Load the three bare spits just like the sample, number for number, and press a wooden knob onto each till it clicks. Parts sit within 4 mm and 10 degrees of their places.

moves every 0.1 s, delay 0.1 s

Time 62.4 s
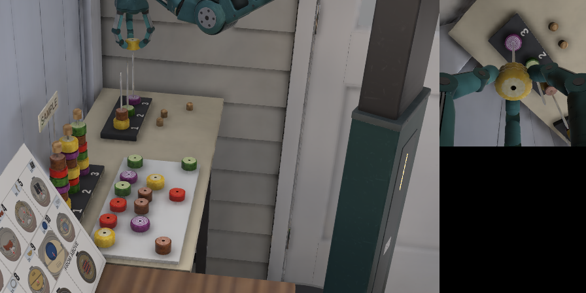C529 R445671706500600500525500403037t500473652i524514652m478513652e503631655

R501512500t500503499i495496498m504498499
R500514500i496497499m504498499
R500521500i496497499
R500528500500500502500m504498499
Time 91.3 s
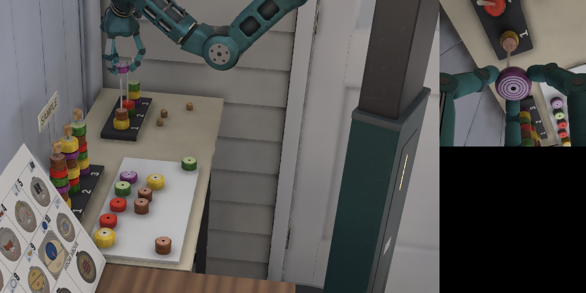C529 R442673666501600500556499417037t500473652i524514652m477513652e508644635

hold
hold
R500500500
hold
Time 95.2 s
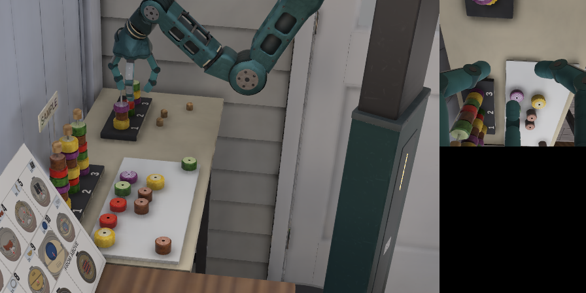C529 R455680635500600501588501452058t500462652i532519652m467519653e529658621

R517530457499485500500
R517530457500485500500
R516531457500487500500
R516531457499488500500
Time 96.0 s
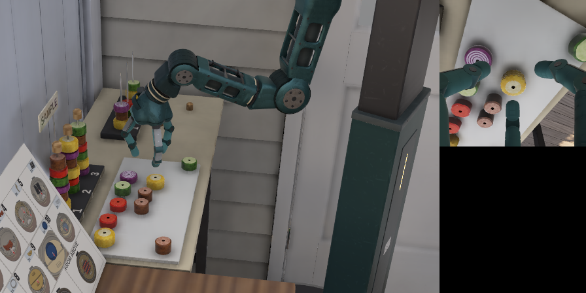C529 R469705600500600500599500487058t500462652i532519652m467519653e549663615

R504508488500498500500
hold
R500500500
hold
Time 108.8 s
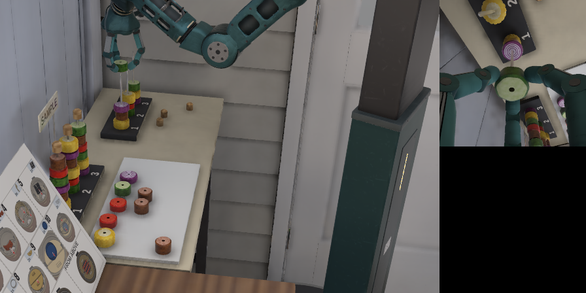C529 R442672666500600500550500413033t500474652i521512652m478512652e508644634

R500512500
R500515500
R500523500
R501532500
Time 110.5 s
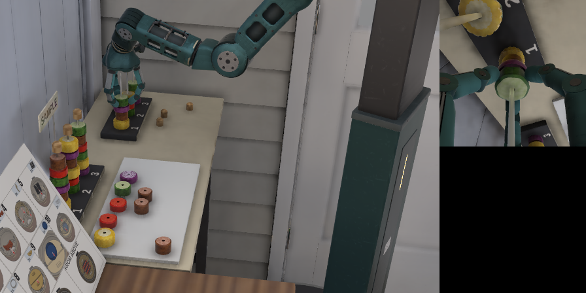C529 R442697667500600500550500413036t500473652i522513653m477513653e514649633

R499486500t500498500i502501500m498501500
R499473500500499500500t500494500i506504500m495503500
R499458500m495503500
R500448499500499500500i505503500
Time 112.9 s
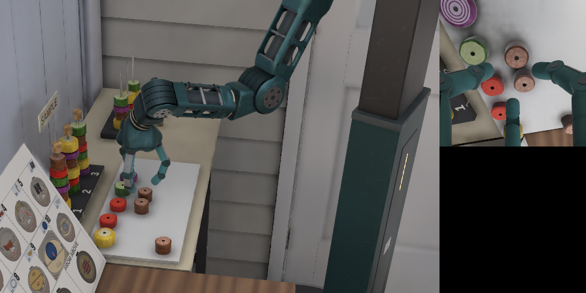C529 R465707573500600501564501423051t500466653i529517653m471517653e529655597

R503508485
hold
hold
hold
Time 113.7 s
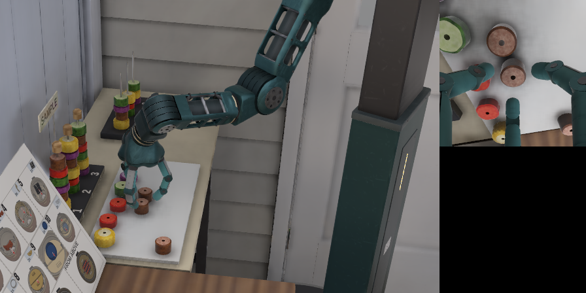C529 R465712569500600500564500423045t500469653i527516653m473516653e529654595

R500514500t500506500i495497500m505497500
R500507500t500506500i495497500m505497500
R500502500t500506500i495497500m505497500
Rt500506500i495497500m505497500
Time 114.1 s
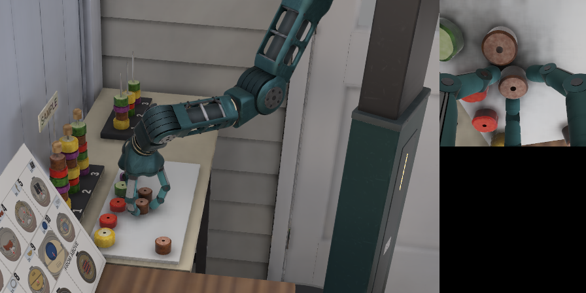C529 R465716569500600500564500423032t500477653i522512653m479512653e529654595

Rt500506500i495497500m505497500
Rt500503498i497498498m503498498
Rt500505497i492496496m508496496
R500499500t500506497
R500489500
R500476502
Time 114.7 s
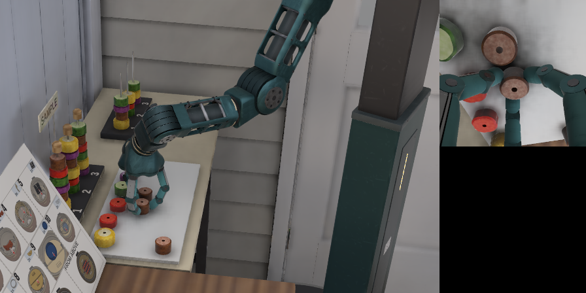C529 R465715569500600500564500423027t500479653i520511652m481511652e529654595

R498464510500501500500
R496458520
R494459532500502499500
R493465541500503499500
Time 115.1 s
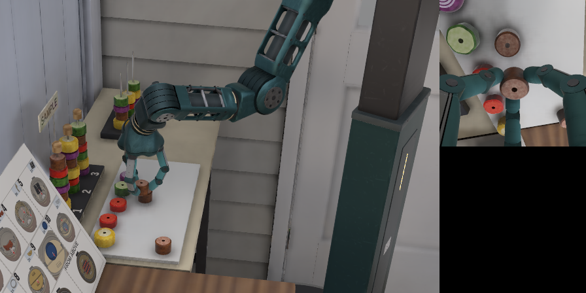C529 R464700574500600500563500423027t500479653i520511652m481511652e529655598

R492471547501503500500
R492475548501503500500
R492478549501504500500
R492479551500504500500
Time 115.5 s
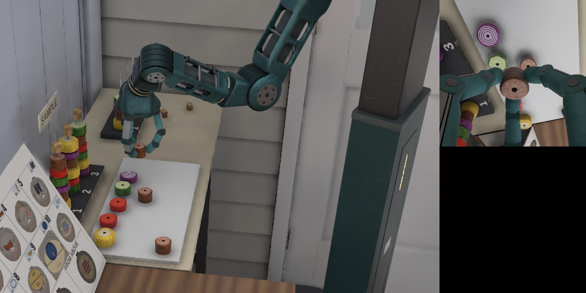C529 R461688594500600500560500420027t500479653i520511652m481511652e527655605

R491481551500504500500
R491482552500505500500
R491483552501505500500
R491484552501505500500
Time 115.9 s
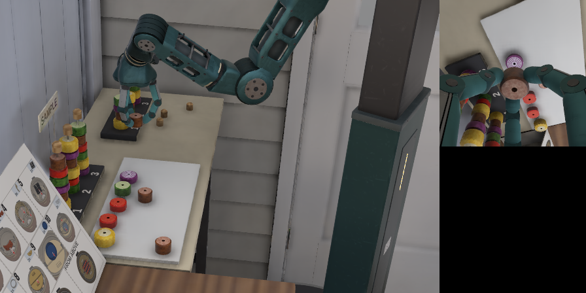C529 R457680615500600499554499416027t500479653i520511652m481511652e522654613

R491486552501504500500
R491487553501505500500
R491487553500505500500
R491488553500505500500
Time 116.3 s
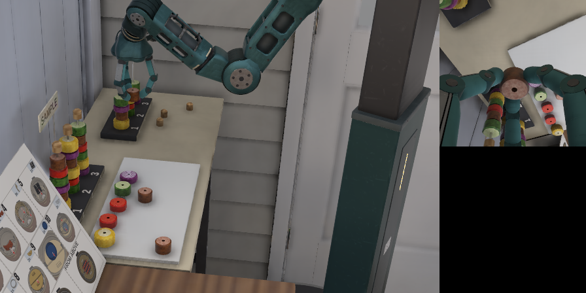C529 R453674637500600500548500412027t500479653i520511652m481511652e516651621

R491490554501504500500
R491491554501504501500
R491492554500504501500
R491494554500504500500
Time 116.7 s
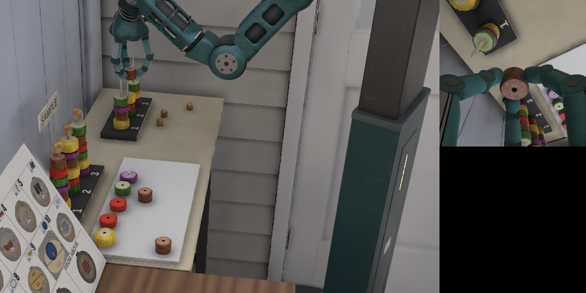C529 R448670660500600500543500410027t500479653i520511652m481511652e510646632

R491497554501504500500
R492501551
R494504541501502501500
R495506528
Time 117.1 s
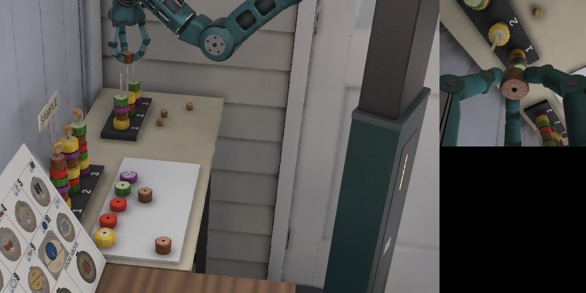C529 R445670681501600500539500408027t500479653i520511652m481511652e506640643

R497504514
hold
hold
hold
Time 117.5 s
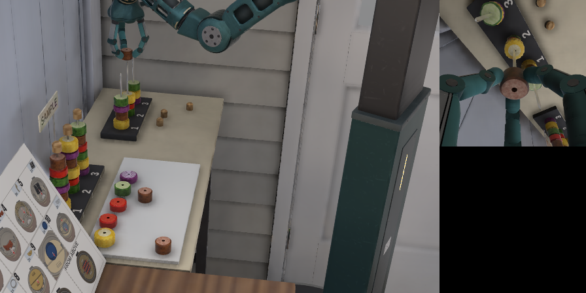C529 R443671687500600500538500407027t500479653i520511652m481511652e505638645

R501504500
R501509500
R501513500
R500516500
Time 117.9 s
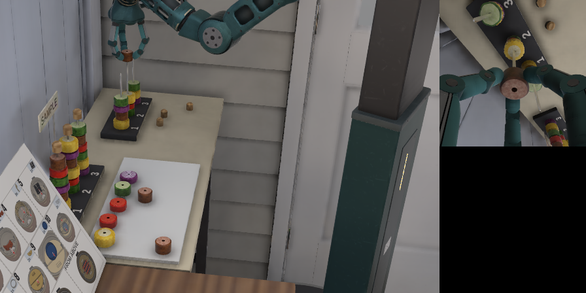C529 R444673687500600500538500407027t500479653i520511652m481511652e507640644

R500525500
R500534500
R501539500
R500539500
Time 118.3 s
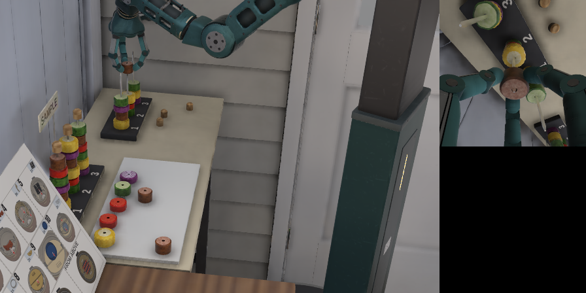C529 R444685687500600500538500407027t500479653i520511652m481511652e509642643

R500532500
R500521500
R500510500
hold
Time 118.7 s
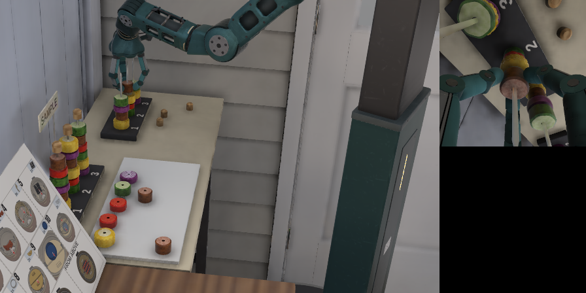C529 R444697687500600500538500407027t500479653i520511652m481511652e510643643

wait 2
Rt500503499i497498499m503498499
R500501500t500501500i499500500m501500500
R500500499t500499500i501500500m499500500
R500497499t500498500i501501500m499501500
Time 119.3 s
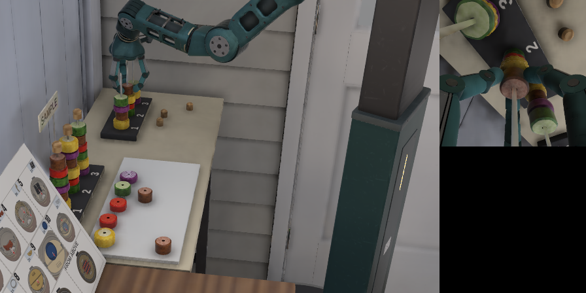C529 R444697687500600500538500407029t500478653i520512653m480512653e510643642

R501487499t500498500i502501500m498501500
R501475499t500497500i502501500m498501500
R500461499t500492500i507504500m493504500
R500451499t500488500i510505500m491505500
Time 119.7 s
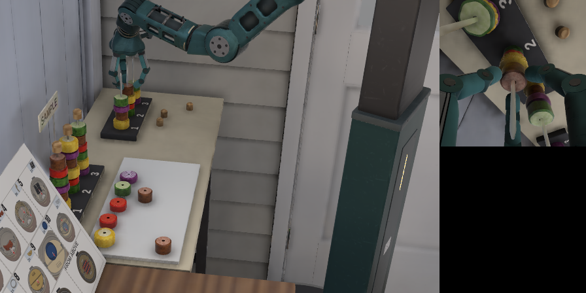C529 R444690686500600500538501407034t500475653i523513653m478513653e510643643

R500451494i508504500
R501458485
R501472468
R502486453
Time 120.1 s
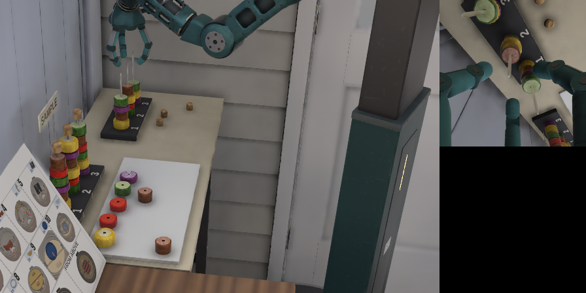C529 R444671682499600501538501407054t500464653i531518653m470517653e507641641

R503498445
R503504444
R503508445499499499500
R503511446
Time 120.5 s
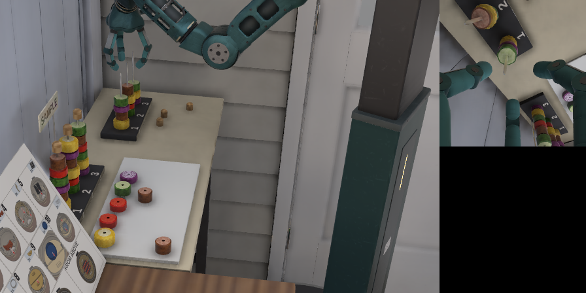C529 R446670660499600501538501407055t500464653i531518653m469518653e509646629

R503513447
R502514447
R503515446
R503517447500499500500
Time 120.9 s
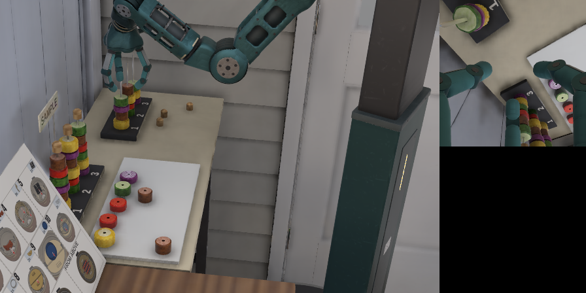C529 R447676637500600500539500408055t500464653i531518653m469518653e513649618

R503518448
R502519448
R503521448
R503522449
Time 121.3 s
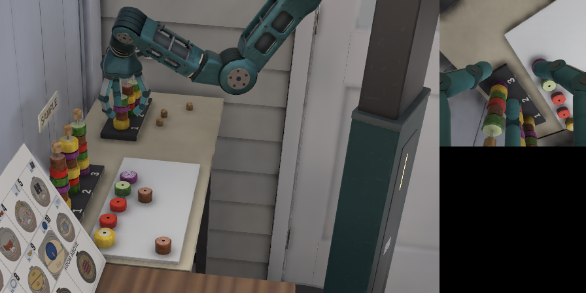C529 R449683615500600501539501408055t500464653i531518653m469518653e516651609

R503523450499499500500
R502524450
R502525451
R502526452
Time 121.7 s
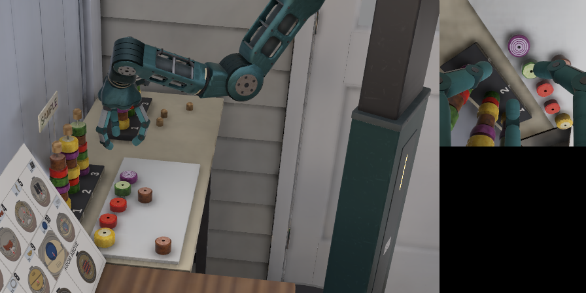C529 R450693594500600501540500408055t500464653i531518653m469518653e517650600

R503528453
R502529456
R502524465
R502517476
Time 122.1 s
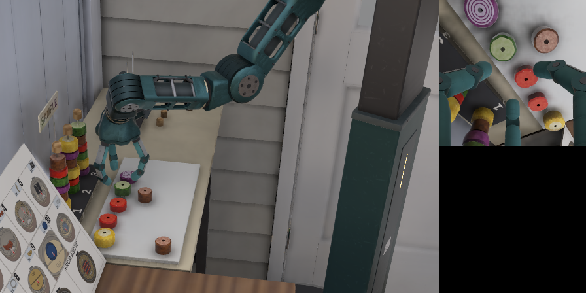C529 R452705575500600501540500408055t500464653i531518653m469518653e515645592

R501509488
hold
R500500500
hold
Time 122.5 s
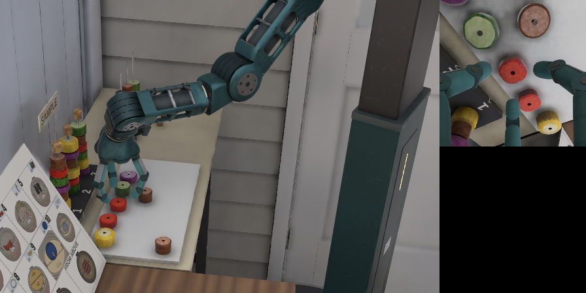C529 R452709571500600500540500408055t500464653i531518653m469518653e515644590

R500502500t500504500i497498500m503498500
R500510500t500506500i495497500m505497500
R500519500t500507500
R500521501t500506500i495497500m505497500
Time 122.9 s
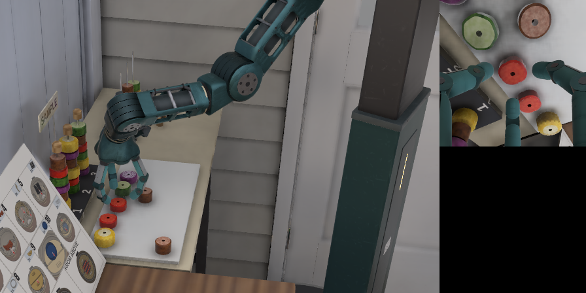C529 R452711571500600500540500408047t500468653i528516653m473516653e514644589

R500517501t500506500i495497500m505497500
R500510500t500506500i495497500m505497500
Rt500506499i495497499m505497499
Rt500503499i497498499m503499499
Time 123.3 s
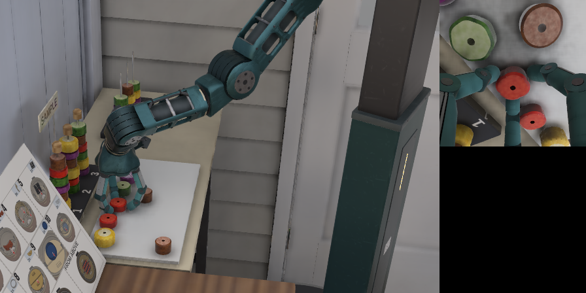C529 R452717571500600500540500408036t500475653i524514653m477513653e513643589

Rt500505498i493496497m507496497
Rt500506497i492495496m508495496
Ri492496497
R500499500
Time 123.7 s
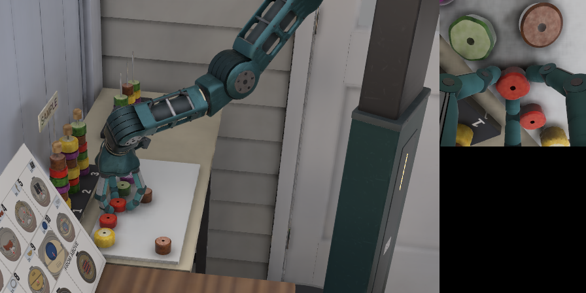C529 R452717571500600500540500408033t500476653i522513652m478513652e513643589

R500489500
R500476502
R500462510
R500455521
